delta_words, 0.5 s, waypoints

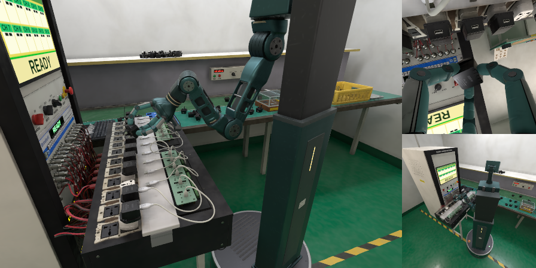R -230 286 687, -75 43 -49, 12 -64 -76, 35, tips 0 -26 152, 20 12 151, -24 14 152. Base. Camera 540, -1 41 91, 100 2 0

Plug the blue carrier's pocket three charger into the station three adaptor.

R right 38 down 10 near 140 tipaway 37 ccw 34 tipright 7 close 16t500521490i482490491m526482484 B500500500
